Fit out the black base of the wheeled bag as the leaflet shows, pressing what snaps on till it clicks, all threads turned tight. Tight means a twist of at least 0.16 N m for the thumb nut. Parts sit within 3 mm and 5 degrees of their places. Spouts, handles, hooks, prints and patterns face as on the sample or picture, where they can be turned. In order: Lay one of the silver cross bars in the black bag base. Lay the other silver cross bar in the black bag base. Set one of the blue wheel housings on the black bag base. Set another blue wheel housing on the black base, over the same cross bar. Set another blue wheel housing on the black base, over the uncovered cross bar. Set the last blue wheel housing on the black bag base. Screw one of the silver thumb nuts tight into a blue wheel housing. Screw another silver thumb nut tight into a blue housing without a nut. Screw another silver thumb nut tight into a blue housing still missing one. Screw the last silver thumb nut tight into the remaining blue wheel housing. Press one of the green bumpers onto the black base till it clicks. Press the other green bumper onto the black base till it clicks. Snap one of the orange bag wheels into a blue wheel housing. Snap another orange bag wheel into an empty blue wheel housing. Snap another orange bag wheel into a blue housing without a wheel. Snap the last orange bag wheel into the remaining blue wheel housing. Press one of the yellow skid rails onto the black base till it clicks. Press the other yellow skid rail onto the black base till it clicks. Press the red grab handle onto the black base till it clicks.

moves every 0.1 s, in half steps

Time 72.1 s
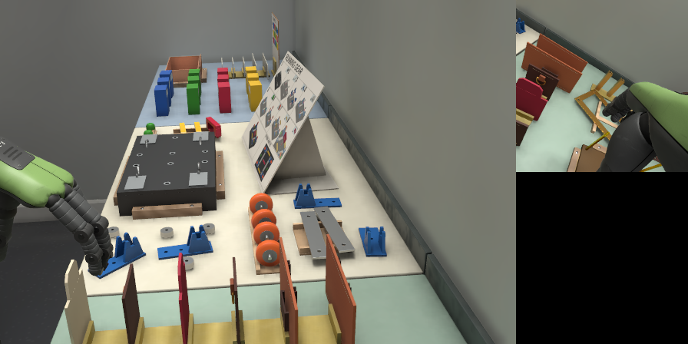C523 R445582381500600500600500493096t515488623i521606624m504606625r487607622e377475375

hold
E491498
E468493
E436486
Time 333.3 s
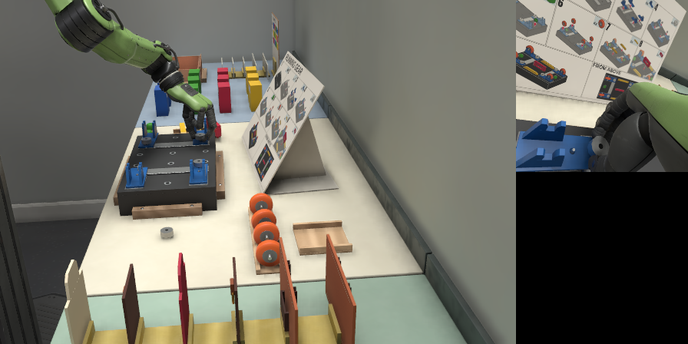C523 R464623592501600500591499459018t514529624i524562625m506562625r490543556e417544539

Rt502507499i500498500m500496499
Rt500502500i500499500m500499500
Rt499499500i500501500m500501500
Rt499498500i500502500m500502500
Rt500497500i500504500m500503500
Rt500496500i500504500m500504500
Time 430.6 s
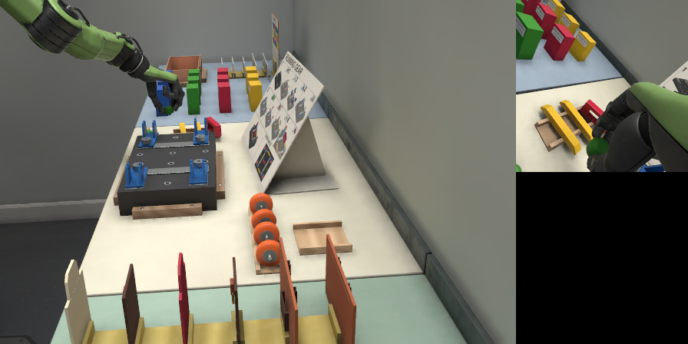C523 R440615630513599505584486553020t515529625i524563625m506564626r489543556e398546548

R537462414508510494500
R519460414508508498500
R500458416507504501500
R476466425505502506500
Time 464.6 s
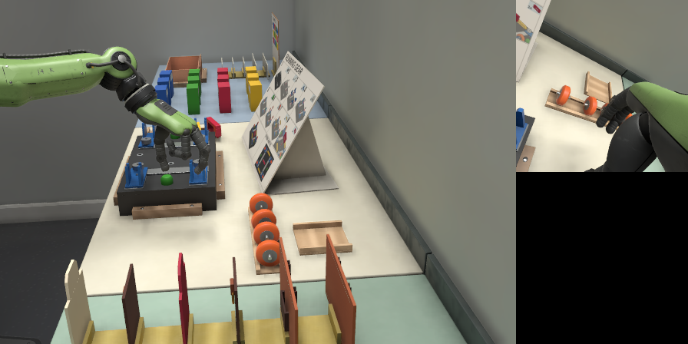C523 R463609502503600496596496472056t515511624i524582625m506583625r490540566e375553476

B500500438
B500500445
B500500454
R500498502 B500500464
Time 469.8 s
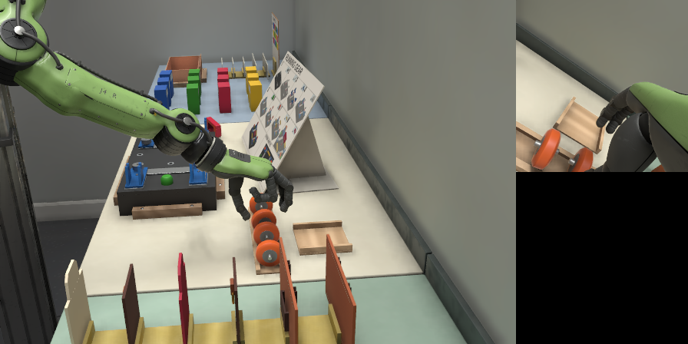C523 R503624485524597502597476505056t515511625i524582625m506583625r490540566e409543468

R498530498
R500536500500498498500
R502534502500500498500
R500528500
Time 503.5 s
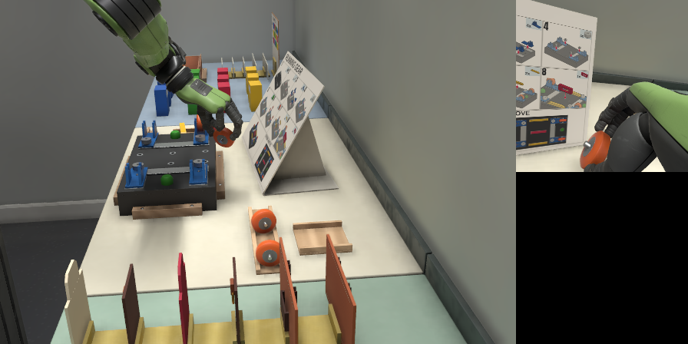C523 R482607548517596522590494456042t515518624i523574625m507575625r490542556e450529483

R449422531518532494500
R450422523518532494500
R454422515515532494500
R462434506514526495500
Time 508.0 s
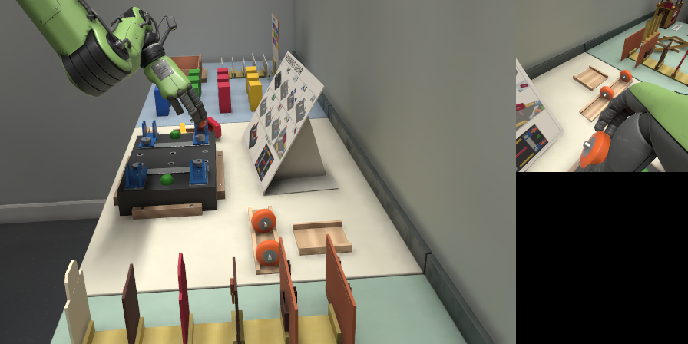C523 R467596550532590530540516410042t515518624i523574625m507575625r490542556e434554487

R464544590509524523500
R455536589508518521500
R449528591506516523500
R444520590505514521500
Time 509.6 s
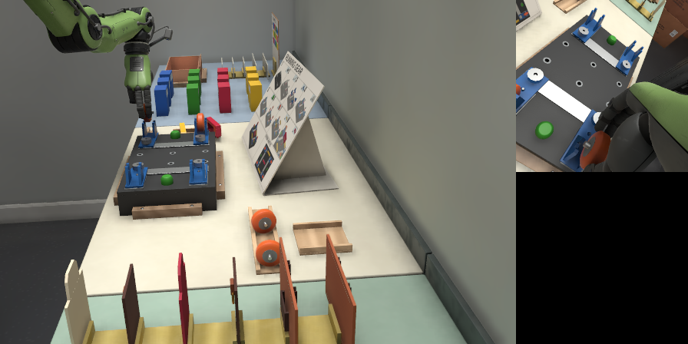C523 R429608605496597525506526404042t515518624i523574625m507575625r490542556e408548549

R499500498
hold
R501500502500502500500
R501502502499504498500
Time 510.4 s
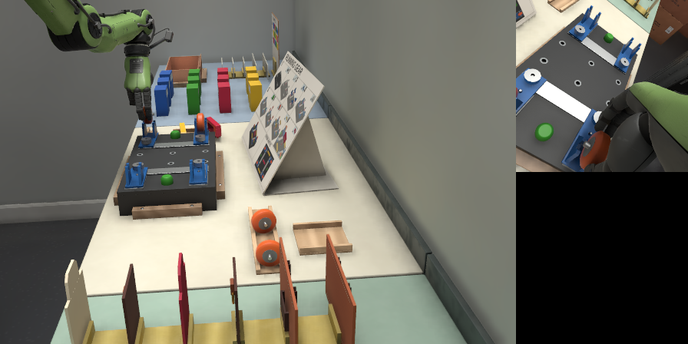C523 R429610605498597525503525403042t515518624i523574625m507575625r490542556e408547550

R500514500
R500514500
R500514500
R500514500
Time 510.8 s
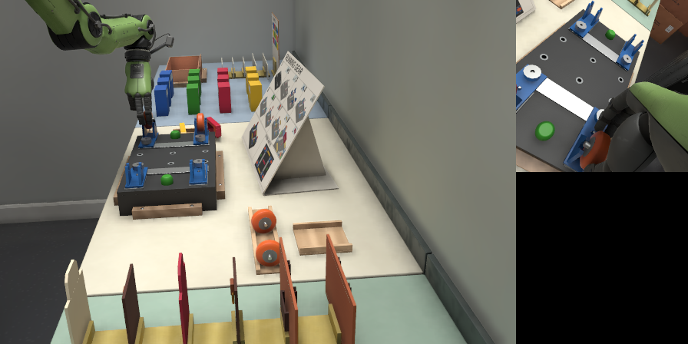C523 R429613605498597525502525403042t515518624i523574625m507575625r490542556e408547550

R500512500
R500512500
R500512500
R500510500
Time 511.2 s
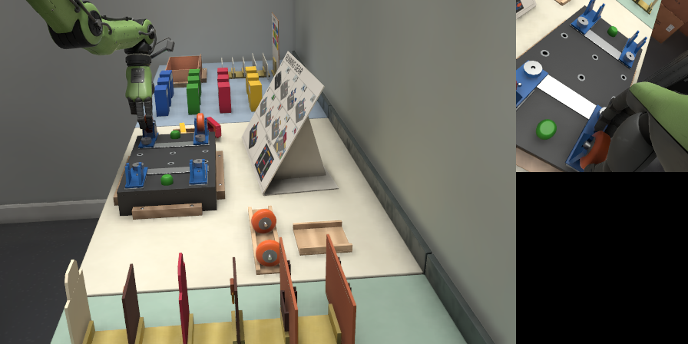C523 R429616605498597525502525403042t515518624i523574625m507575625r490542556e408546551

R499506498
hold
hold
hold
R500500500t500505500i500498500m500497500
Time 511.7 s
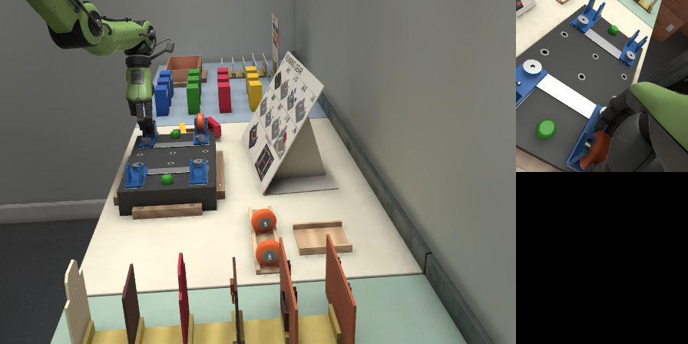C523 R429617605498597525502525403042t515518624i523574625m507575625r490542556e408546551

Rt500501500i500501500m500499500
Rt500499500i500502500m500501500
Rt500497500i500503500m500503500
hold
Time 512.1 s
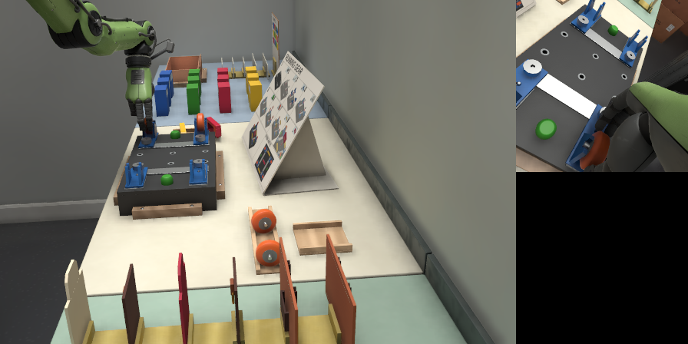C523 R429617605498597525502525403046t515516625i524576625m507577626r490542556e408546551

Rr500500501
Rt500500499r500499505
Rt500501500i500501500r500499505
R500496500r500499506
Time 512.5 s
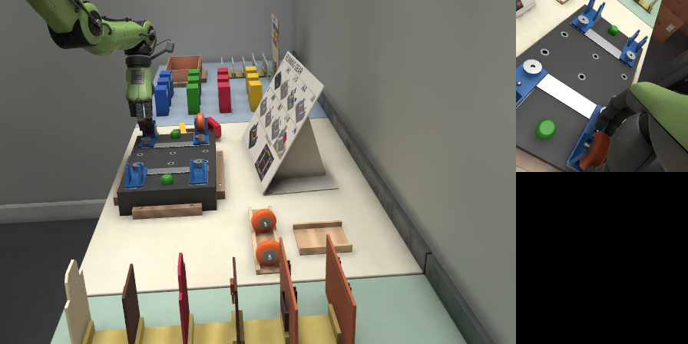C523 R429617605498597525502525403048t515515624i524578625m507578626r490541561e408546551

R500488500r500499505
R500478500
R500470500m500500499
R499472498r500500501
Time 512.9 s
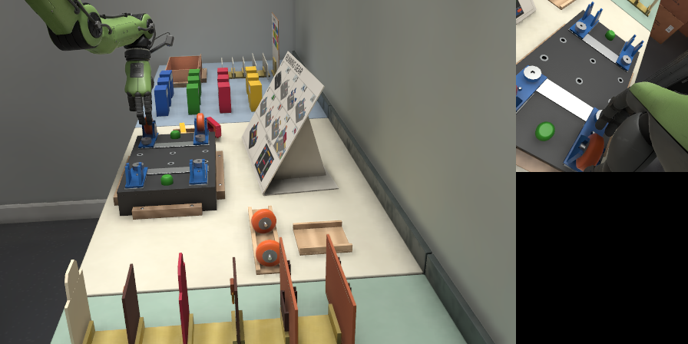C523 R429612605498597525502525403048t515515625i524578625m507578625r490540565e408547550

R501480494
R501490494
R500496497500500500500
hold
hold
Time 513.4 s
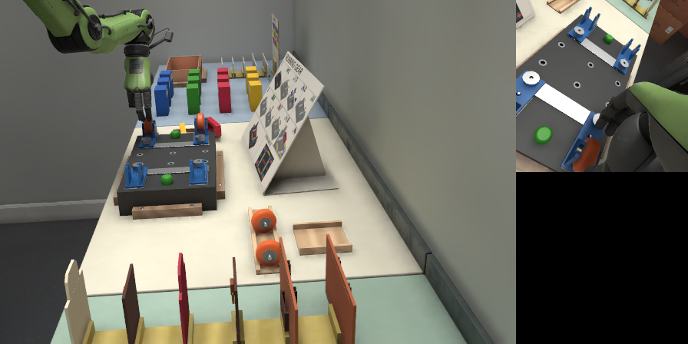C523 R429610604498597525503525403048t515515625i524578625m507578625r490540566e408548549

Rt500505500i500496500m500496500
Rt500512500i500488500m500489500
Rt500512500i500488500m500489500
Rt500512500i500488500m500488500
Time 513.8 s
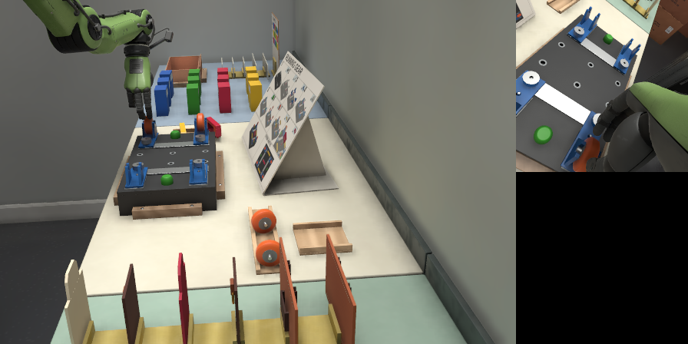C523 R429610604498597525503525403025t515527625i524567625m507567625r490540566e408548549

Rt500503499i500497500m500498500
Rt501508498i499496499m500497499r500500499
Rt500502500i500496500m500497500r500500501
Rt500502500
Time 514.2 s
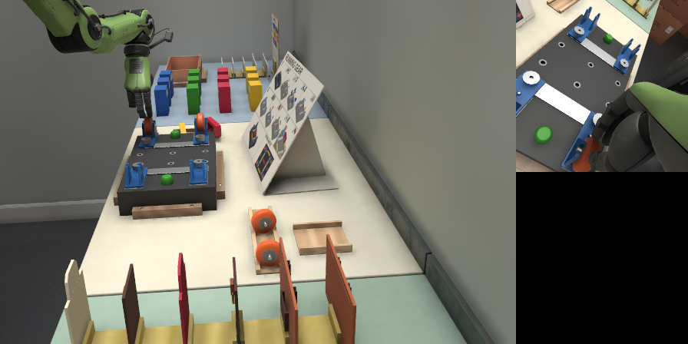C523 R429610604498597525503525403014t516533624i523562625m507563625r490540566e408548549

Rt499501501i500497501m500496501r500500501
Rt500506499i499497499m500497499r500500499
Rt502517495i499491497m499492497r500500497
Rt500500501i501500500m500499500r500500499
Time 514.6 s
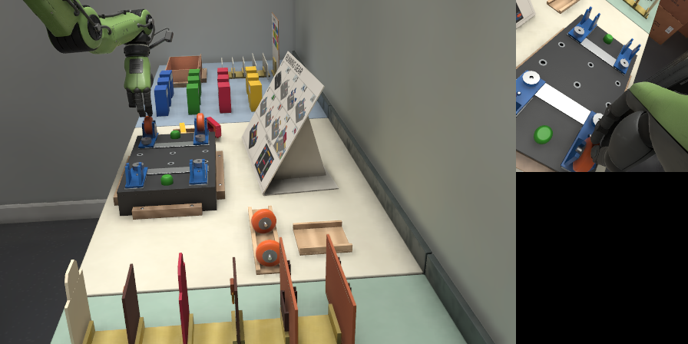C523 R429610604498597525503525403000t516543622i523554624m506556623r490540565e408548549

Rt499495501i501503501r500500501
Rt499493502
hold
hold
R500504500
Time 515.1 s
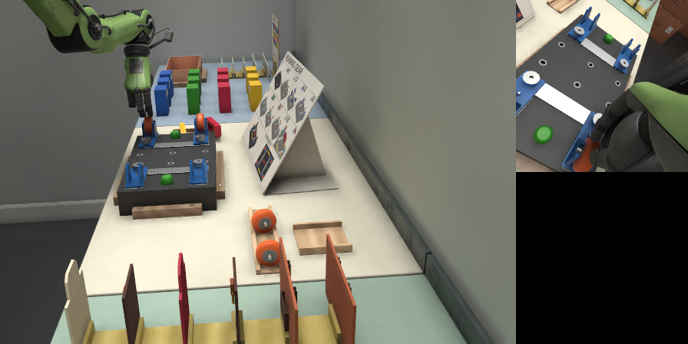C523 R429610604498597525503525403008t515535624i524559625m506558625r490540566e408548549

R500510500500502500500
R499512498
R499514498
R499516498
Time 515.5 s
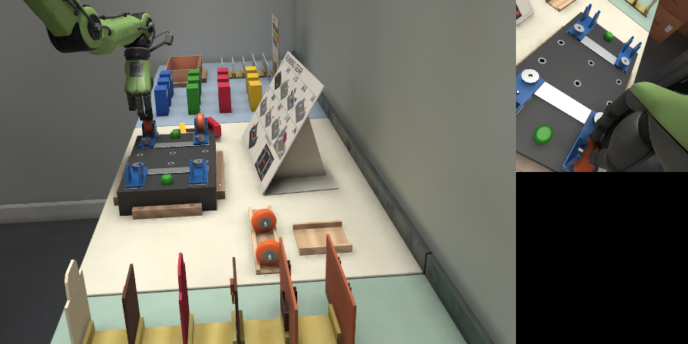C523 R429612604499597524502524403008t515535624i524559625m506558624r490540566e408548549

R499516498498500501500
R499520498
R499526498m500502502
R498530497m500504503
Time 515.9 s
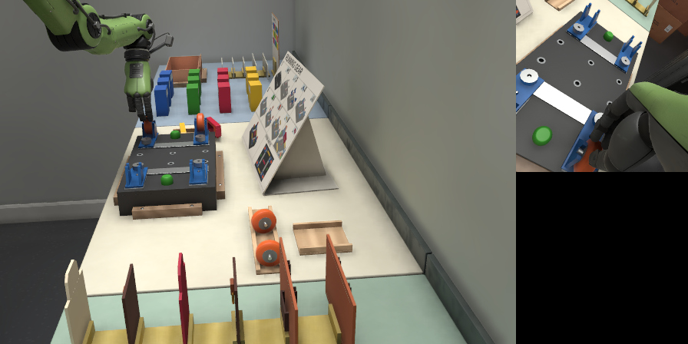C523 R429613603499597525502525403009t515533625i524559625m506555622r490540566e408547550

R498532497m500505504
R498532497m500506505
Rt501504499m500507506
Rt501505499m500509506
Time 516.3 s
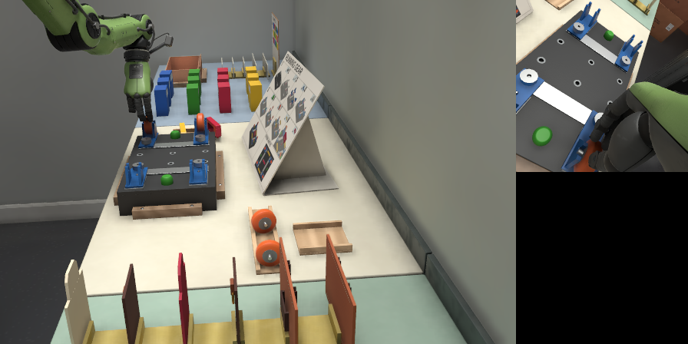C523 R429613603499597525502525403010t514532625i524559625m506554622r490540566e408548549

Rt501506499m500510507
R499532498t501507499m500511507
R499534498m500512508
R499536498t502508499m500513508
Rt502508498m500514508
Rt502509498m500515509
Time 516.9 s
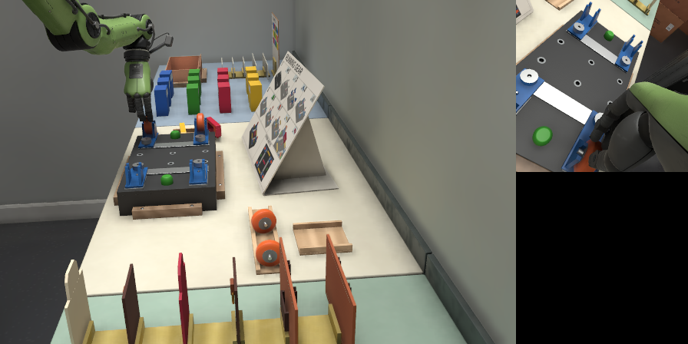C523 R429613603499597525502525403009t514532625i524559625m506554622r490540566e408547550

Rt502509498m500516509
Rt502510498m501517509
Rt502506498i500504500m500522509
R498528501t502496498i500513500m500534508
R500520503t502485498i500520500m499541506
R500510503500500500500t502479499i500517500m499550503
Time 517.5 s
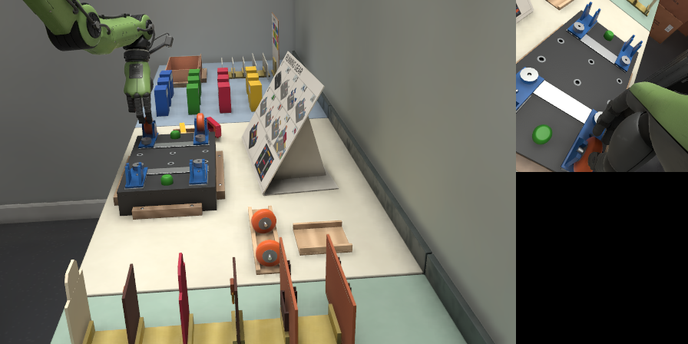C523 R429614604498597524502524403032t516528623i524571625m506580629r490540566e408547550

R502494503t501480499m500512497
R503482500t500489500m501489497
R503482498t498498501m501482499
R500492500t498502501
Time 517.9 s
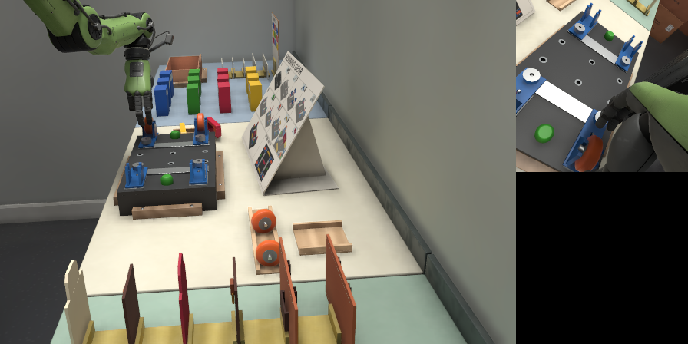C523 R429611604499597525502525403058t516510623i524581625m506585626r490540566e408548549

R498500504t499503501
R497502507
hold
R499506498
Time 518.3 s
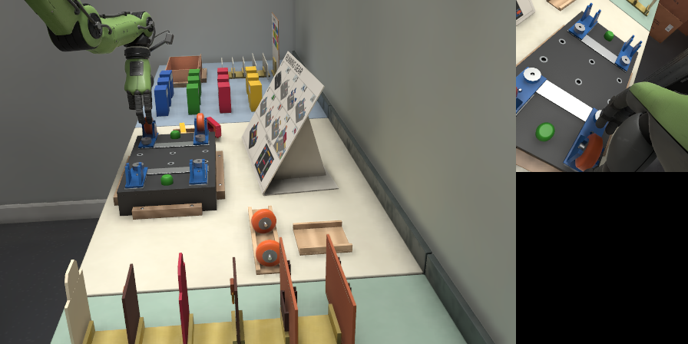C523 R429611605499597525502525403053t515513624i524581625m506581626r490540566e408547550

R499514498
R500520500
R501520502
R500520500
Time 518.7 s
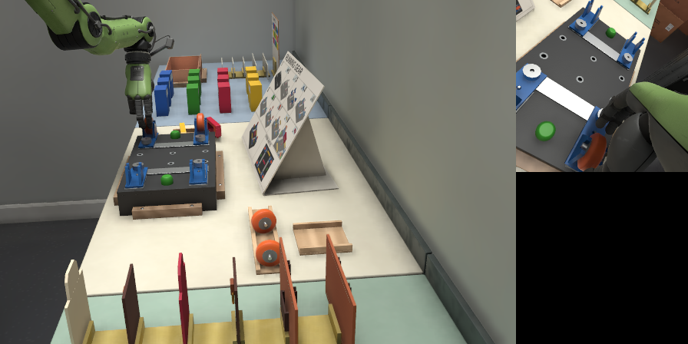C523 R429615605499597525502525403053t515513624i524581625m506581626r490540566e408547550

R500520500500500500500
R500516500
R500512500
hold
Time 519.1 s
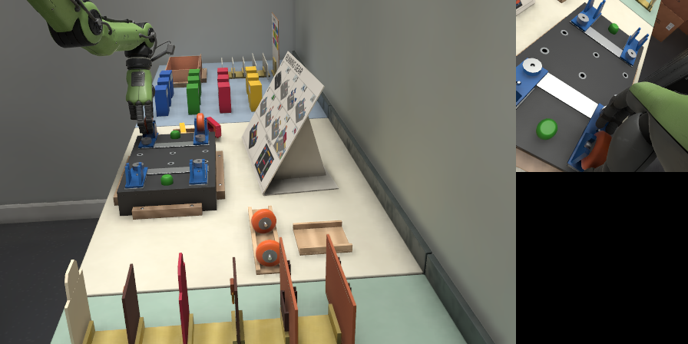C523 R429618605498597525501525403053t515513624i524581625m506581626r490540566e408546552

hold
hold
R497502500t500504500i500495500m500494499
hold
Rt500499500i500495500m500495500
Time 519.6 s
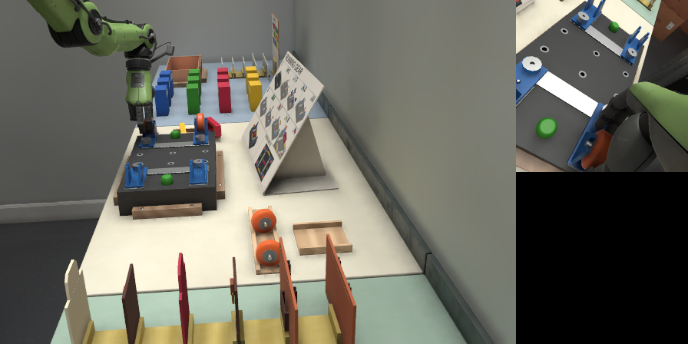C523 R429619605498597525501525403048t515514624i524577625m506577625r490540566e408546552

Ri500495500m500495500
Ri500495500m500495500
Ri499500500m500495500
Rt500505500i499499500m500499500r500500499
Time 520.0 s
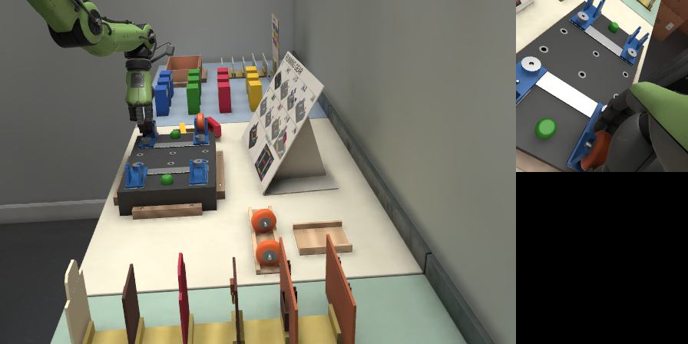C523 R429619605498597525501525403046t515512624i524574626m506572626r490540566e408546552

Rt500509500i499497500m500498499r500500497
Rt500508499i500497499
Rt500507499i500495499m500495498r500500497
R500498500m500495499r500500497
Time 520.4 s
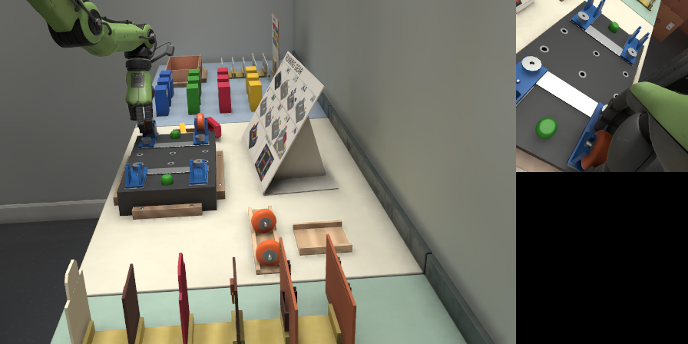C523 R429619605498597525501525403044t515514624i524574625m506573625r490540563e408546552

R500494500r500500497
R500490500r500500497
R501486502
R500486500
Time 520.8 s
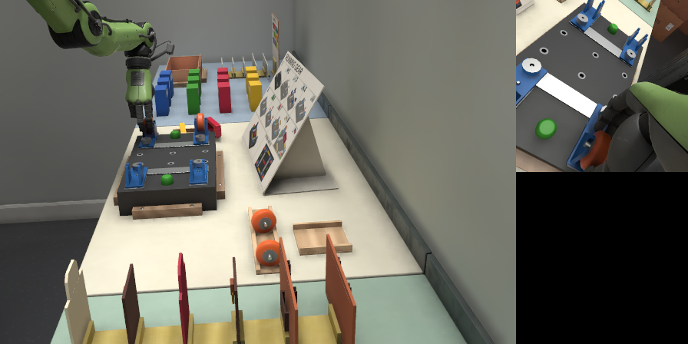C523 R429617605498597525501525403042t515516624i524573625m506573626r490540559e408546551

Rr500501499
hold
R500498503r500501499
hold
Rt500502500i499498500m500498499
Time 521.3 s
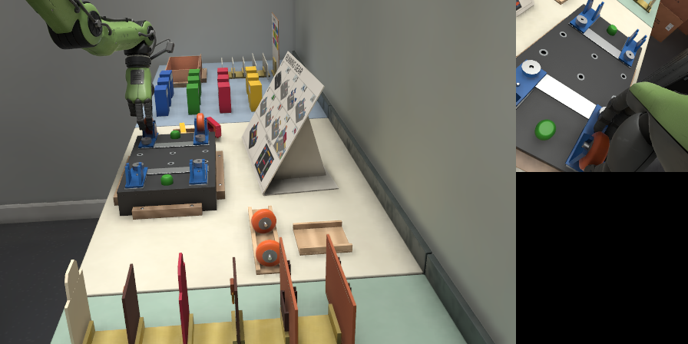C523 R429617605498597525501525403041t515517624i524573626m506573626r490542558e408547551

Rt500499500i500499500m500499500
Rt500498500i500501500m500501500r500500501
Rt500497500i500503500m500502500
Rt500496500i500504500m500504500
Rt500494500i500508499m500509499r500499502
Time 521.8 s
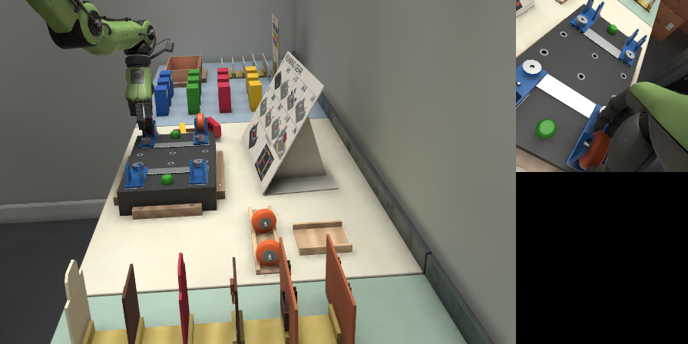C523 R429616605498597525501525403049t515513624i524577626m506577626r490542559e408546551

Rt500497500m500509499r500499504
Ri499504500m500504500r500499505
Ri499500500r500499504
Rr500500503
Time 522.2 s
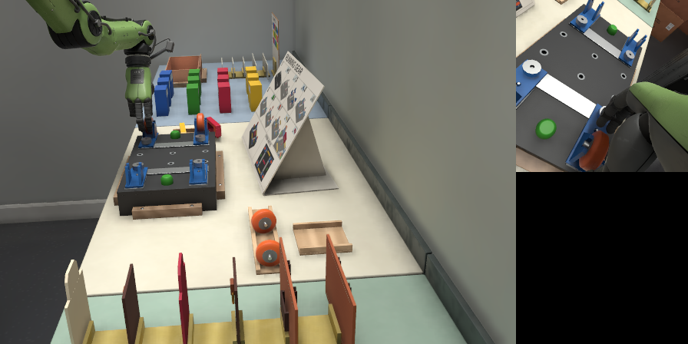C523 R429616605498597525502525403057t515511624i524582625m506583626r490540564e408546551

Rr500500502
hold
hold
R500486500
R506474498
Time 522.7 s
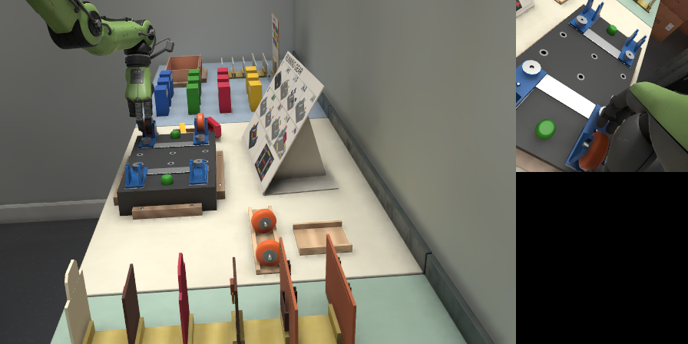C523 R429616605498597525502525403057t515511624i524582625m506583626r490540566e408547551

R531478478499498496500
R557492456501494492500
R574506442502492489500
R582512436501492487500
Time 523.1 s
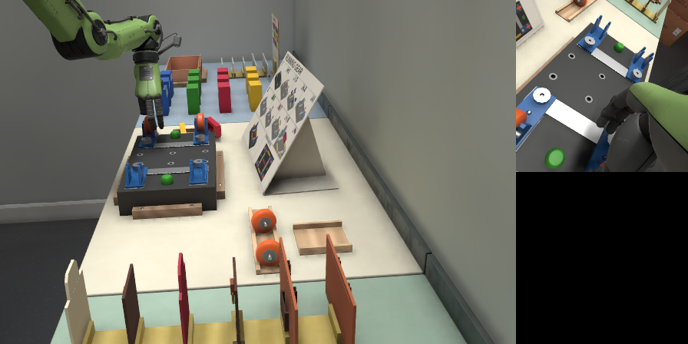C523 R439613597503597526506525404057t515511624i524582625m506583626r490540566e413551542

R583512433500490486500
R581510435500488486500
R580504433498486484500
R579500428498486484500
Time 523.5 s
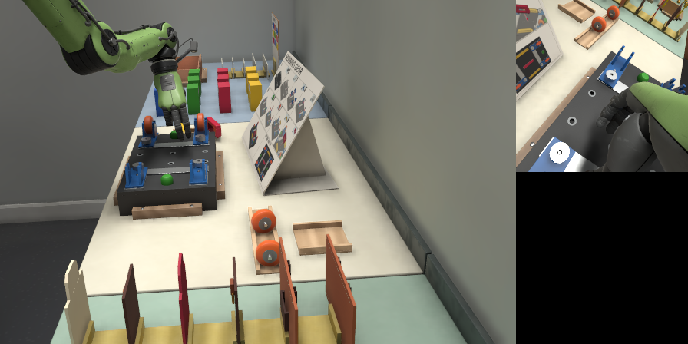C523 R455615586510596526516524404057t515511624i524582625m506583626r490540566e421555528

R580494426496482484500
R578490427496480484500
R575488426494478482500
R572488426493474483500
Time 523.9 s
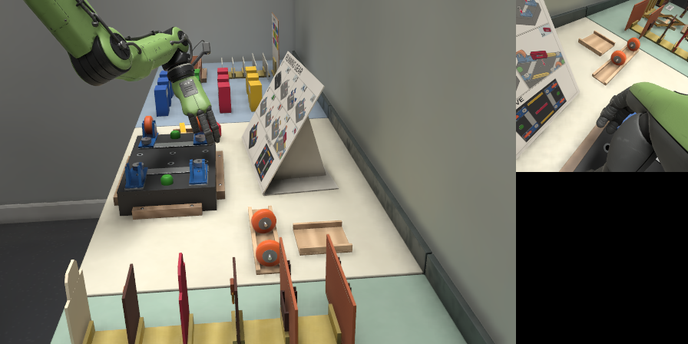C523 R472614570518595525531519407057t515511624i524582625m506583626r490540566e430555512

R573488423490472483500
R572488422489468481500
R568492419487464482500
R565496416486460483500
